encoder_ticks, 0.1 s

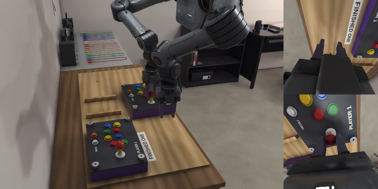R joints 76 -3 -114 103 -71 -19 113, 265 50 116, 0 0 -100, -99 12 0, 33. L joints 85 66 -125 132 -60 -26 -130, 268 298 142, 0 0 -100, 99 -16 0, 40. Torso joints 709. Base. Camera 597 1168 720, -22 -86 -46, -97 25 0
2911,2015,753,3225,1244,1829,3330,33,3019,2796,631,3545,1365,1748,568,40,709,0,0,2048

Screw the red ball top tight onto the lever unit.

2897,2019,766,3221,1228,1819,3630,28,3019,2796,631,3546,1364,1748,569,40,708,0,0,2048
